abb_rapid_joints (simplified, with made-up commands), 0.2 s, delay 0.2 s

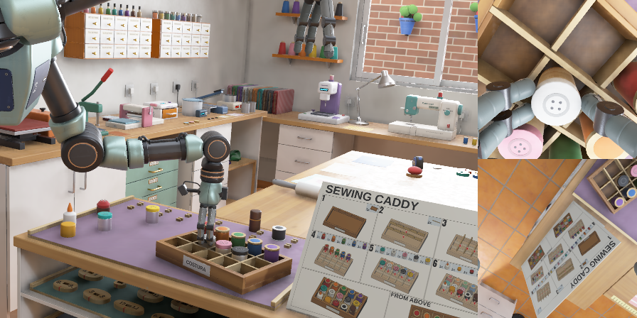R joints 107 -22 9 7 -115 -66, 624 4 1413, 0 0 -100, 0 100 0, 126, tips 0 -75 146, 12 74 147, -12 74 147. L joints 16 15 80 14 -97 -111, 504 344 913, -1 0 -100, 31 95 0, 37, tips 0 28 145, 12 -26 146, -12 -26 146. Torso joints 882. Base. Camera 245 -1092 1436, 22 95 -21, 98 -20 7
T_ROB_R: MoveAbsJ [106.8,-22.2,9.1,6.8,-114.5,-65.8], v10, fine, tool0;
T_ROB_R: g_MoveTo 126.1;
T_ROB_R: Set_thumb [0.0,-74.9,145.6];
T_ROB_R: Set_index [11.5,73.7,146.7];
T_ROB_R: Set_middle [-11.5,73.7,146.7];
T_ROB_L: MoveAbsJ [16.3,15.0,79.9,14.3,-96.8,-110.9], v10, fine, tool0;
T_ROB_L: g_MoveTo 36.9;
T_ROB_L: Set_thumb [0.0,27.8,145.0];
T_ROB_L: Set_index [11.5,-26.1,146.4];
T_ROB_L: Set_middle [-11.5,-26.4,146.4];
Set_torso [881.7];
Set_base [0.0,0.0,0.0];

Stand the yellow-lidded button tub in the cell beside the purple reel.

T_ROB_R: Set_index [11.5,73.6,146.8];
T_ROB_R: Set_middle [-11.5,73.6,146.8];
T_ROB_L: MoveAbsJ [16.4,15.2,80.7,14.5,-97.5,-110.7], v20, fine, tool0;
T_ROB_L: g_MoveTo 43.9;
T_ROB_L: Set_thumb [0.0,31.0,145.0];
T_ROB_L: Set_index [11.5,-29.0,146.3];
T_ROB_L: Set_middle [-11.5,-29.2,146.3];
